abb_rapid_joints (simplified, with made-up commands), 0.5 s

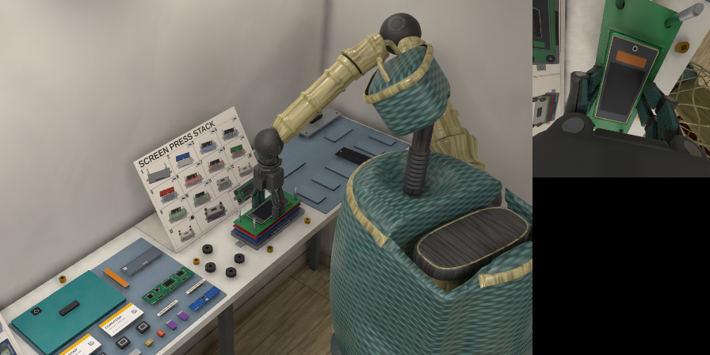R joints 120 18 53 119 106 55 158, 578 36 67, -1 0 -100, -95 -31 1, 67. Torso joints 643. Base. Camera -717 855 1306, 68 -43 -59, -52 -85 1
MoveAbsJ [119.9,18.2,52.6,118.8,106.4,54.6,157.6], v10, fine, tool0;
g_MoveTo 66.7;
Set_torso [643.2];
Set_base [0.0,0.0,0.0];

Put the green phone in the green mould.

MoveAbsJ [119.8,18.1,52.6,118.6,106.4,54.6,157.5], v10, fine, tool0;
g_MoveTo 76.8;
